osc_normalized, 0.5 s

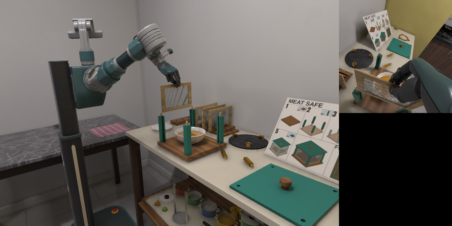R 450 -263 339, 32 -4 -95, -4 -100 3, 1, tips 15 38 124, 24 54 126, 6 55 125, -10 43 56, -22 42 51. Base. Camera -255 -1238 476, 54 81 -24, 82 -56 -5

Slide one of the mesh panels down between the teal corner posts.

[0.002, 0.000, -0.137, -0.010, -0.001, 0.000, 1.00, 0.000, 0.000, 0.000, 0.000, 0.000, 0.000, 0.000, 0.000, 0.000, 0.000, 0.000, 0.000, 0.000, 0.000, 0.000, 0.000, 0.000, 0.000]
